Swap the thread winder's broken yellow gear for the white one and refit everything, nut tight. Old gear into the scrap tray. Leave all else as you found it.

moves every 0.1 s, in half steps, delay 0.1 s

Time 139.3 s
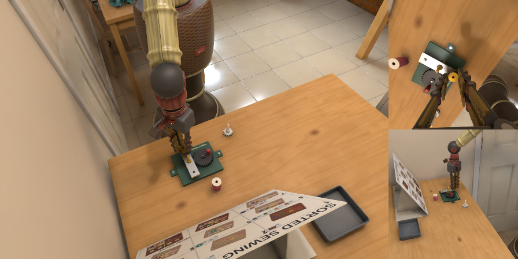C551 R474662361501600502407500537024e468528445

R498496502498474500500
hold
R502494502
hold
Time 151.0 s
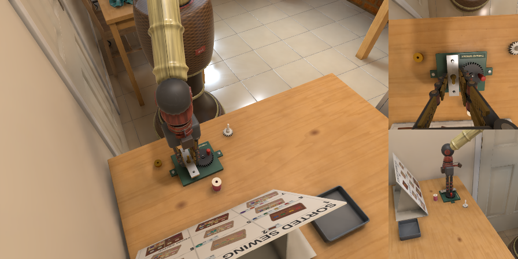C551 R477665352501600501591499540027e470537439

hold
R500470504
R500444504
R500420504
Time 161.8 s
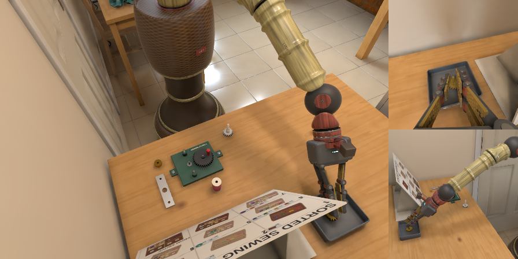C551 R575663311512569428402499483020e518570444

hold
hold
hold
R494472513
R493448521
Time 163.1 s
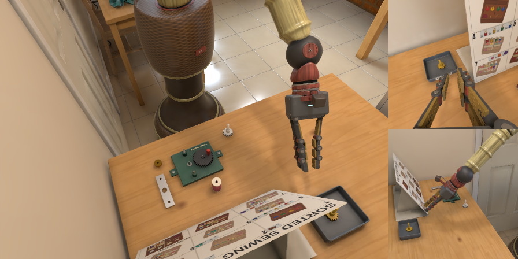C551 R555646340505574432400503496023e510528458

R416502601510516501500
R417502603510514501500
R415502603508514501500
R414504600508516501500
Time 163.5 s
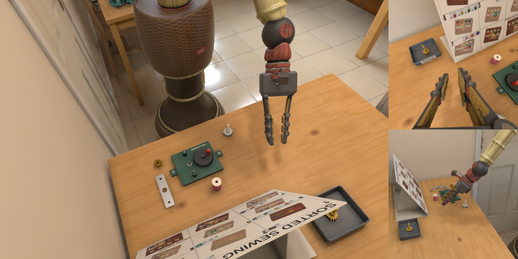C551 R539646361498577436400503506024e503516469

R414508599508518501500
R416508597510516503503
R421512589508516503500
R428514578508514503500
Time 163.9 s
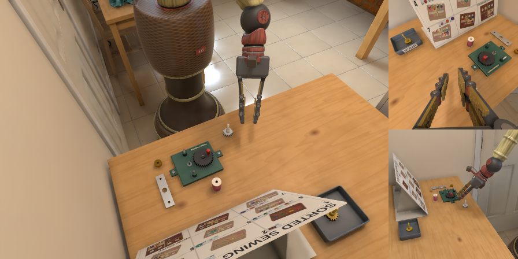C551 R524647379492580440401502515024e497510476

R442520562506512501500
R457520543506510501500
R471524527504510502500
R485520510
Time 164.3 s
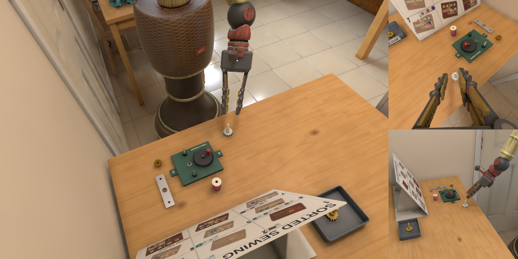C551 R513652391487582444403501524027e493508481

R494514503
hold
hold
R498496502
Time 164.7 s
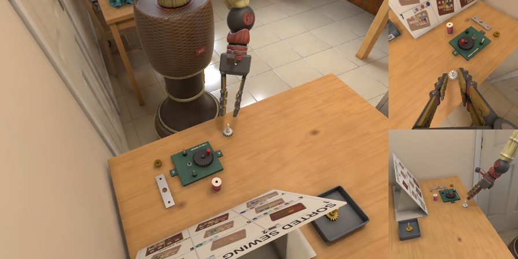C551 R512654391486582444403500525027e494509481

hold
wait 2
R498496500
hold
R498498500
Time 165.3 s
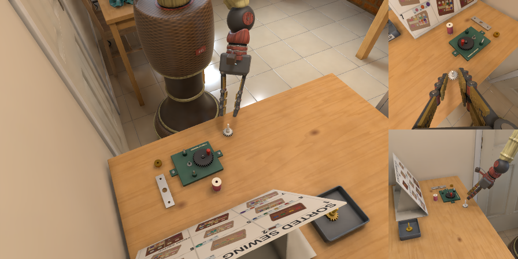C551 R512654391485582444403500525027e494509480

hold
hold
R497514494500502500490
R496530483
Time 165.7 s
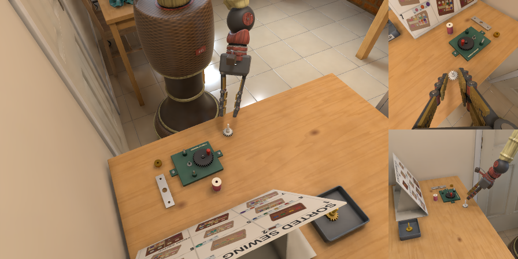C551 R512654390485582444403500525027e494510480

R496540479
R496536479
R496528485
R495516491
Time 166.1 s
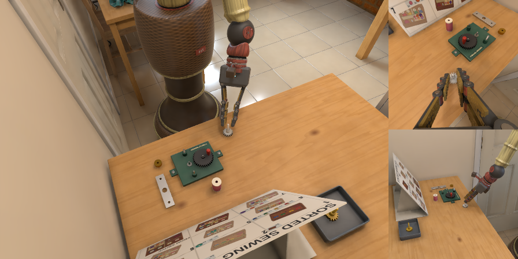C551 R511663385485582445403500526017e495517474

R496510498
R498504498500498498483
R500500498
R500498498500500500500
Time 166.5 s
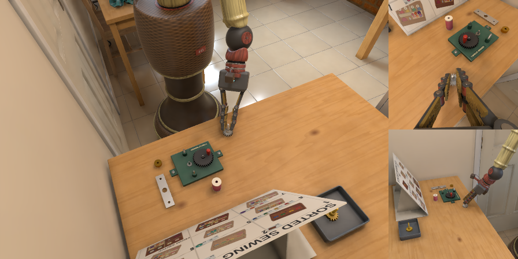C551 R511665385486582445403500525011e495519473

hold
R498498502
hold
hold
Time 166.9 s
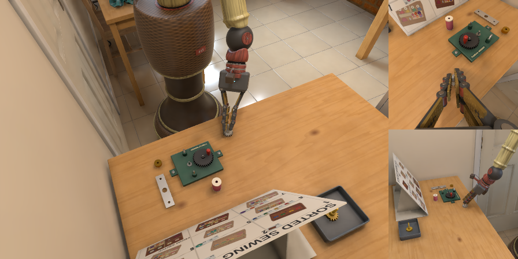C551 R511665384485582445403500526005e495519473

R500472502500502500500
R496446500500504500500
R482424484500508500500
R460426467500510500500
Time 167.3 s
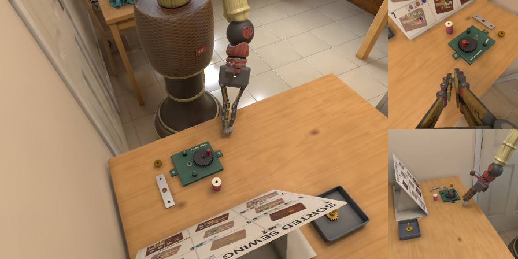C551 R510656383484582445404500528005e494513475

R440446445500512500500
R428472429500512500500
R421490422500510500500
R421496422500510500500
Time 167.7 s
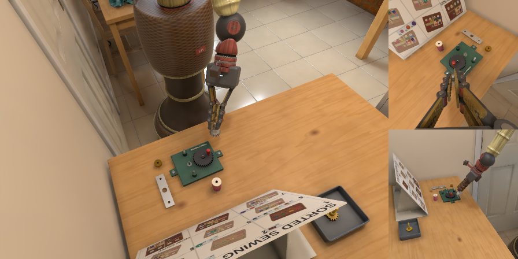C551 R495649369480583448407500536005e487510468

R424502429498510500500
R429506433498510500500
R444516449498508500500
R462522463498506502500
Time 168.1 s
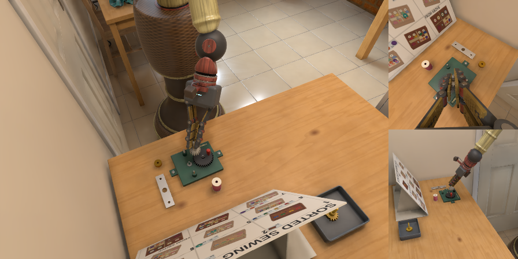C551 R481652355477583449409501542005e480515459

R480524482498506502500
R493518495
R498510502
hold
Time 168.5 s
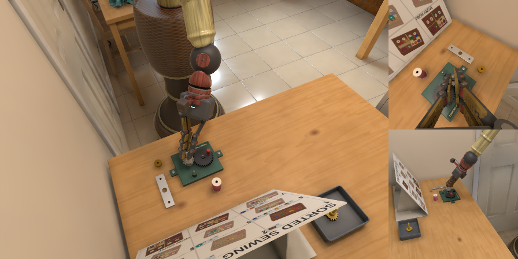C551 R478657352475583450411500545005e480519456

hold
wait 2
R502496504
R503494506
hold
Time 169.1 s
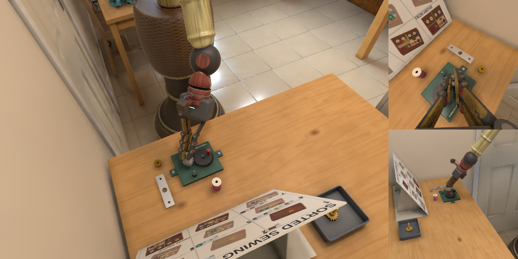C551 R478657352475583449411500545005e480520455

hold
hold
hold
R500498502500502500500
R502500502500504502500
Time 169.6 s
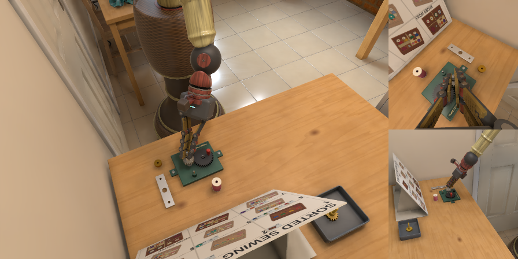C551 R478657353475583449411500545005e480520455

R502504504500504502500
R502506504
R500508504
R500508504
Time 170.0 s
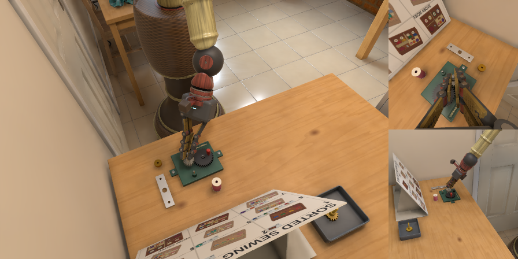C551 R478658353473582450412499547005e481521455

R500508504
R500508504
R500508504
R500508504
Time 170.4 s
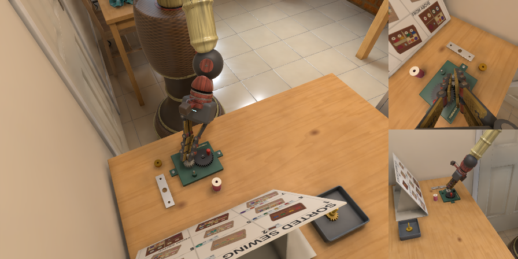C551 R478661353473582450412500547005e481523454

hold
hold
R500496504
hold
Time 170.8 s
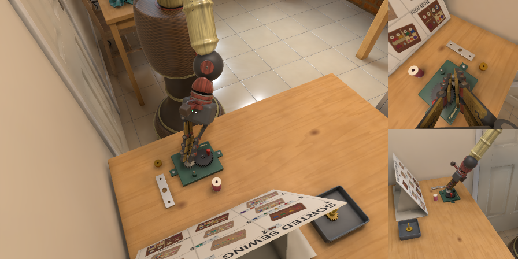C551 R478662353473582450412500547005e481524454

hold
hold
R500496502500500500514
R500498504
hold
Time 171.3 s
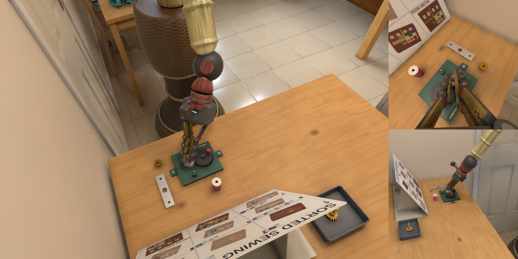C551 R478662353473582450412500547005e481524454

hold
hold
hold
hold
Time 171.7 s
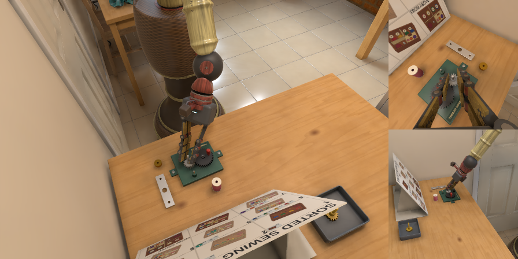C551 R478662353473582450412499547020e481524454

hold
R503470508
R505446513500502498503
R505430511499516488500
R498440504501534476507
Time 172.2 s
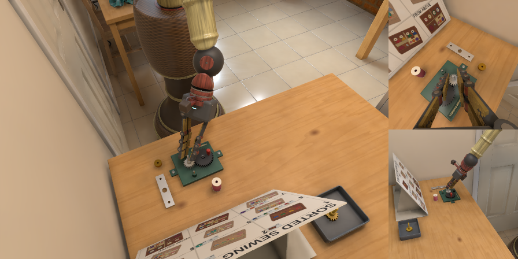C551 R479655354474583451412501548020e481517457

R478460479501558462500
R459482457502580450508
R449494442502592446500
R449496440504596448506
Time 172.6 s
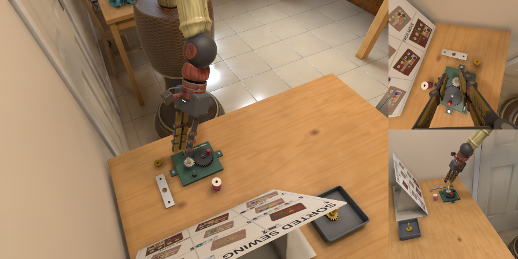C551 R473649348478590462447522582032e474517451

R452502444508598453500
R458506451509598459504
R465518460510600463500
R470528466512600469500
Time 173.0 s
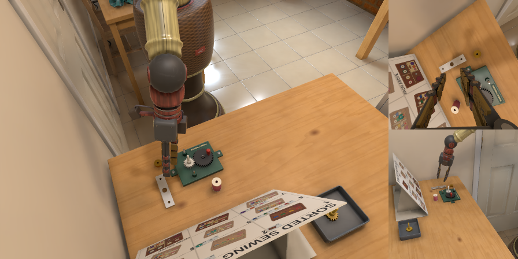C551 R463650336488597480522522595039e466532440

R477536477513592475500
R486540486514582482500
R493536495512568485500
R496532502509552491500
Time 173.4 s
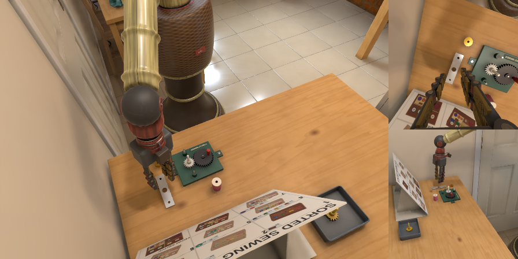C551 R459659331497600496578505562039e461551432

R498520504507536495500
R500514504504524497500
R502504502502512498500
hold
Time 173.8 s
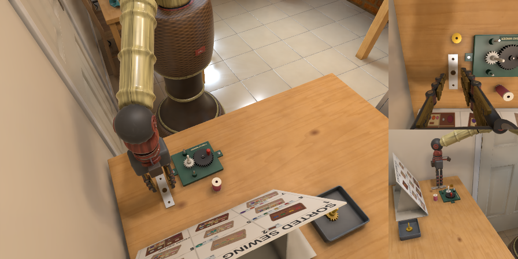C551 R459663331500600501591500542039e460557430

R502496504
hold
hold
R500496504
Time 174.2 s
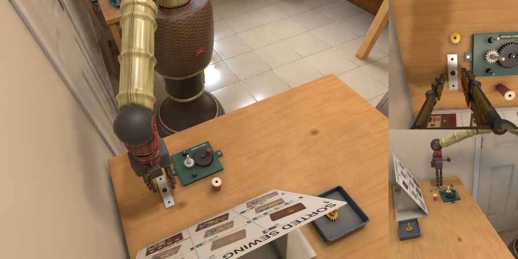C551 R459664331500600502591499540039e460558430

R500504504
R500520504
R500528504500502500500
R500526504
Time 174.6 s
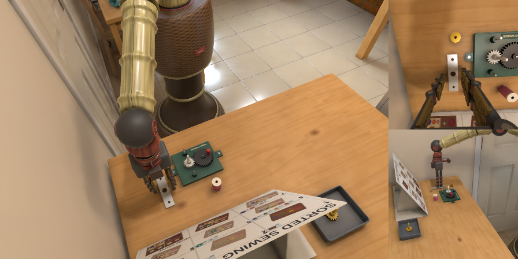C551 R459668331500600502592499540039e460561429

R500516504
R500508504
R499502506498500500482
R499500506
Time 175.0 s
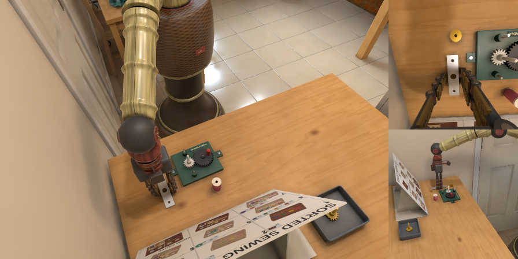C551 R459671331500600501592499540039e460563429

R500498504
hold
hold
hold
